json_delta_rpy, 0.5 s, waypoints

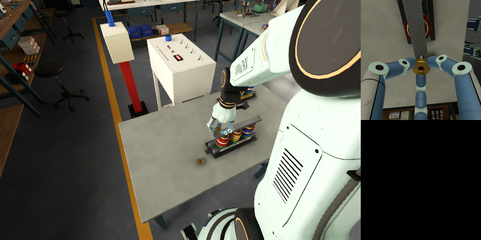R 332 -140 187, 0 1 -100, -78 63 1, 22, tips 0 -18 146, 17 9 146, -17 10 146. Base. Camera 43 178 709, 59 -27 -76, -42 -91 0

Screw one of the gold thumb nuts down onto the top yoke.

{"arm": {"position": {"x": -0.5, "y": -2.7, "z": -15.7}, "rotation": {"roll": 0.0, "pitch": 0.0, "yaw": 2.2}, "grip": 0.05, "thumb": {"thumb_x": 0.0, "thumb_y": 7.0, "thumb_z": -3.0}, "index": {"index_x": -10.3, "index_y": -4.5, "index_z": -4.1}, "middle": {"middle_x": 10.9, "middle_y": -6.1, "middle_z": -5.2}}}
